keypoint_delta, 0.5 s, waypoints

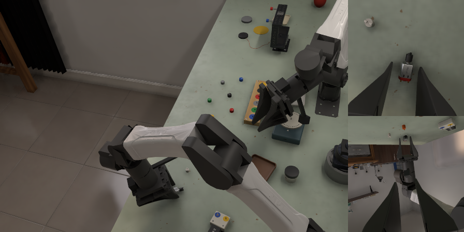R 144 755 686, -85 39 -35, 39 3 -92, 27. L -97 885 585, 21 98 6, 25 1 -97, 40. Camera 900, -8 71 70, 99 11 0

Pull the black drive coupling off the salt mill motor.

R500501499499500501499500501 L501498500494500529510501469
